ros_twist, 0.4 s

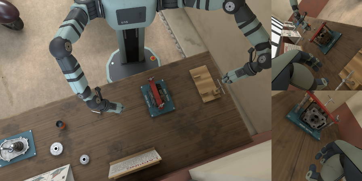R 528 -135 95, 0 0 -100, 19 98 0, 7, tips 15 25 91, 15 54 91, 5 36 62, -8 33 55. L 487 440 248, -1 0 -100, -17 99 0, 25, tips 12 -20 104, 20 -59 105, 5 -58 105, -9 -34 55. Base. Camera 834 -45 1335, -31 2 -95, 13 99 -2

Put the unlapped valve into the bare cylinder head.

right_twist: {linear: {x: 0.001, y: 0.000, z: -0.079}, angular: {x: 0.00, y: 0.00, z: 0.00}}
right_gripper: {position: 0.007}
right_thumb: {thumb_x: 0.000, thumb_y: 0.000, thumb_z: 0.000}
right_index: {index_x: 0.000, index_y: 0.000, index_z: 0.000}
right_middle: {middle_x: 0.000, middle_y: 0.000, middle_z: 0.000}
right_ring: {ring_x: 0.000, ring_y: 0.000, ring_z: 0.000}
left_twist: {linear: {x: -0.001, y: 0.000, z: -0.079}, angular: {x: 0.00, y: 0.00, z: 0.00}}
left_gripper: {position: 0.025}
left_thumb: {thumb_x: 0.000, thumb_y: 0.000, thumb_z: 0.000}
left_index: {index_x: 0.000, index_y: 0.000, index_z: 0.000}
left_middle: {middle_x: 0.000, middle_y: 0.000, middle_z: 0.000}
left_ring: {ring_x: 0.000, ring_y: 0.000, ring_z: 0.000}
cmd_vel: {linear: {x: 0.000, y: 0.000}, angular: {z: 0.000}}
